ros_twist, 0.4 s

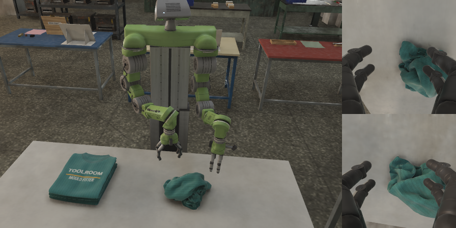R 392 3 176, 0 0 -100, -21 98 0, 89, tips 18 -53 147, 18 53 147, -18 53 147, -18 -53 147. L 446 256 167, 0 -1 -100, 96 -29 0, 90, tips 18 53 147, 18 -53 147, -18 -53 147, -18 53 147. Base. Camera 1604 5 1160, -86 0 -51, 0 100 1

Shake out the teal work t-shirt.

right_twist: {linear: {x: 0.040, y: 0.036, z: -0.034}, angular: {x: 0.01, y: 0.01, z: 0.09}}
right_gripper: {position: 0.089}
right_thumb: {thumb_x: 0.000, thumb_y: 0.000, thumb_z: 0.000}
right_index: {index_x: 0.000, index_y: 0.000, index_z: 0.000}
right_middle: {middle_x: 0.000, middle_y: 0.000, middle_z: 0.000}
right_ring: {ring_x: 0.000, ring_y: 0.000, ring_z: 0.000}
left_twist: {linear: {x: 0.051, y: 0.031, z: -0.015}, angular: {x: 0.02, y: 0.01, z: 0.60}}
left_gripper: {position: 0.090}
left_thumb: {thumb_x: 0.000, thumb_y: 0.000, thumb_z: 0.000}
left_index: {index_x: 0.000, index_y: 0.000, index_z: 0.000}
left_middle: {middle_x: 0.000, middle_y: 0.000, middle_z: 0.000}
left_ring: {ring_x: 0.000, ring_y: 0.000, ring_z: 0.000}
cmd_vel: {linear: {x: 0.000, y: 0.000}, angular: {z: 0.000}}
